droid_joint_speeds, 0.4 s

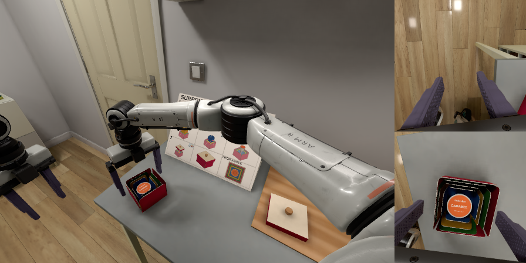R joints 89 9 -97 58 -87 84 -145, 573 -63 91, 0 0 -100, 23 -97 0, 128. L joints 88 25 -88 60 88 -90 73, 594 194 119, 0 0 -100, 61 -79 0, 59. Torso joints 363. Base. Camera 147 -44 550, 72 -41 -56, -50 -87 0

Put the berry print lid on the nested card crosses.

[0.04, 0.01, 0.02, 0.01, 0.02, 0.05, 0.00, 0.00, 0.00, 0.00, 0.00, 0.00, 0.00, 0.00, 0.00, 0.54, 0.000, 0.000, 0.000, 0.000]
